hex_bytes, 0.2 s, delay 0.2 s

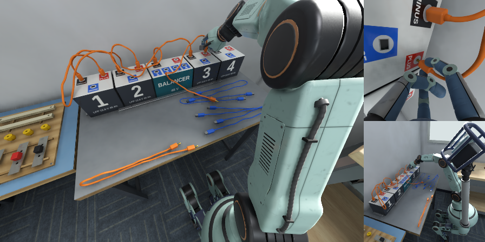R 133 290 696, -25 65 72, 0 -74 67, 21, tips 0 28 102, 14 1 149, -13 5 149. Base. Camera 448, 0 81 59, 100 0 0

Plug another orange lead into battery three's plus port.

7F07B5841800800800F3C800800800800800800800800800800800800
